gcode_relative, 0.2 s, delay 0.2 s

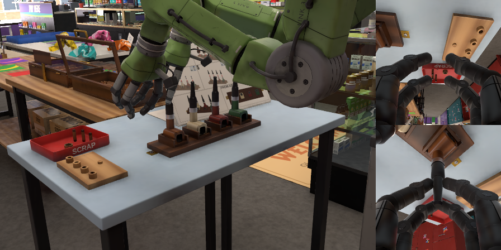R 502 97 144, 25 24 -94, -70 71 -1, 10, tips 18 -13 146, 18 13 147, -18 5 147, -18 -7 146. L 425 240 159, 47 4 -88, -8 100 0, 17, tips 18 17 147, 18 -17 146, -18 -17 147, -18 17 147. Base. Camera -317 713 401, 72 -61 -32, -66 -75 -3

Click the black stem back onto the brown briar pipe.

T1 G91 G1 X-0.6 Y-0.1 Z2.6 A0.0 B0.0 C0.0 S0.0
T1 M100 (middle) 0.0 -0.1 1.0
T2 G91 G1 X0.0 Y0.0 Z0.0 A0.0 B0.0 C0.0 S17.6
